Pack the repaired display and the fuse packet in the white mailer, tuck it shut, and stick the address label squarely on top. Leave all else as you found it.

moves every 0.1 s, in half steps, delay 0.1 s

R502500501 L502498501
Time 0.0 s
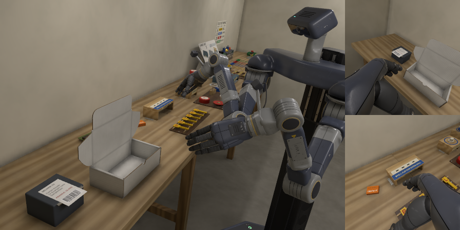C523 R518610586447581475480517597096t515488623i521606624m504606625r487607622l472604602e572617520 L531596445460564565586501552096t515512623i521394624m504394625r487393622l472396602e612630444

R500500500
R496500495498498501500
R487500483494494502500
R478500469492492500500
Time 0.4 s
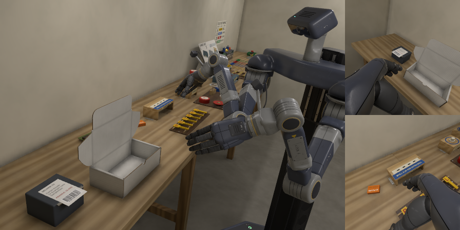C523 R517610584448581474479518596096t515488623i521606624m504606625r487607622l472604602e572617520 L531596445460564565586501552096t515512623i521394624m504394625r487393622l472396602e612630444

R470502455490490501500
R463504438485486500500
R458506421481482499500
R457510404477478498500
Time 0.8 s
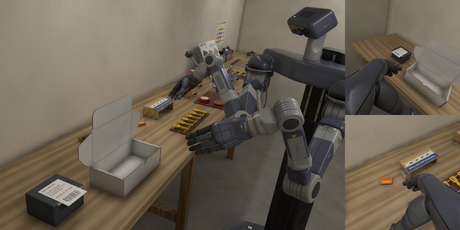C523 R510610572451578461470527592096t515488623i521606624m504606625r487607622l472604602e575616519 L531596445460564565586501552096t515512623i521394624m504394625r487393622l472396602e612630444

R458512385472476498500
R463514365469474494500
R474516345466472489500
R491516328462470484500e534482482
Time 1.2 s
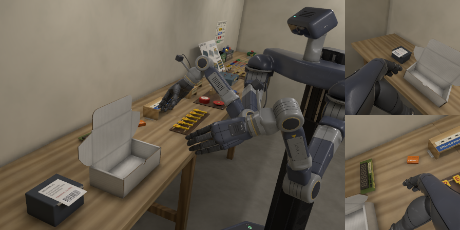C523 R501613543463569437455546577096t515488623i521606624m504606625r487607622l472604602e580612515 L531596445460564565586501552096t515512623i521394624m504394625r487393622l472396602e612630444

R510518312458468479500e537482483
R532516297454466472500e537482485
R555496290451468468500e540484486
R561454324453482474500e529492492
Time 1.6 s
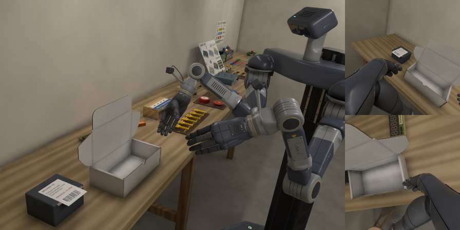C523 R506616499492548412452575545096t515488623i521606624m504606625r487607622l472604602e589608511 L531596445460564565586501552096t515512623i521394624m504394625r487393622l472396602e612630444

R553414374458496485500e511510501
R552396408464502490500e497516505 L501498504
R552392429467502495500e486518508
R530380466473498514500e464518513
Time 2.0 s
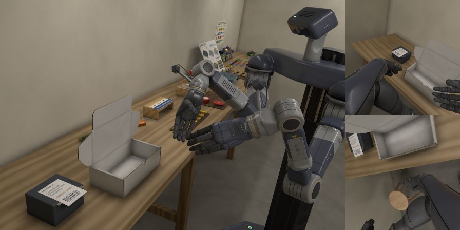C523 R519597471500521402460590519096t515488623i521606624m504606625r487607622l472604602e593609510 L531596445460564565586501552096t515512623i521394624m504394625r487393622l472396602e612630444

R495366512481496541500e435508519
R477360542487498562500e418502526
R482366551493498569500e413500532
R497378547500496571500e415500537
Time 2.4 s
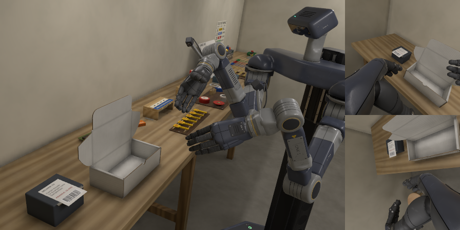C523 R518569473498508400433574508096t515488623i521606624m504606625r487607622l472604602e581611514 L531596445460564565586501552096t515512623i521394624m504394625r487393622l472396602e612630444

R514392540506494571500e417498543
R528412531512494569500e420498548
R536432523515492566500e426498553
R539452514520492563500e429496558
